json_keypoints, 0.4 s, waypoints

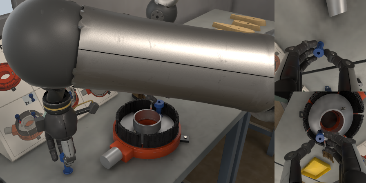R 427 -27 119, -1 -1 -100, 83 56 -2, 31, tips 0 -24 145, 23 18 146, 0 25 147, -23 18 146. L 547 248 51, 1 0 -100, -84 55 -1, 22, tips 0 17 143, 23 -16 145, 0 -23 147, -23 -14 145. Base. Camera 121 671 593, 40 -75 -53, -88 -48 0
{"right": {"points": [428.3, -26.0, 239.0, 405.8, -41.8, 119.4, 448.1, -12.8, 118.6], "thumb": [0.0, -23.7, 144.9], "index": [23.0, 17.8, 145.5], "middle": [0.0, 25.3, 146.9], "ring": [-23.0, 18.4, 145.6]}, "left": {"points": [546.8, 248.9, 170.9, 529.9, 260.0, 50.8, 565.0, 236.9, 51.1], "thumb": [0.0, 17.2, 143.2], "index": [23.0, -16.0, 145.0], "middle": [0.0, -22.5, 147.2], "ring": [-23.0, -14.4, 144.8]}, "base": [0.0, 0.0, 0.000]}

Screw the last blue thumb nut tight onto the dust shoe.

{"right": {"points": [464.1, -62.7, 262.7, 442.8, -83.8, 142.3, 484.5, -36.9, 143.1], "thumb": [0.0, -31.3, 145.1], "index": [23.0, 28.8, 146.5], "middle": [0.0, 30.1, 146.9], "ring": [-23.0, 28.2, 146.6]}, "left": {"points": [546.4, 248.8, 193.8, 535.6, 256.0, 73.7, 558.5, 241.0, 73.9], "thumb": [0.0, 15.2, 143.3], "index": [23.0, -16.4, 145.5], "middle": [0.0, -13.6, 145.4], "ring": [-23.0, -15.2, 145.3]}, "base": [-0.1, 0.0, 0.000]}
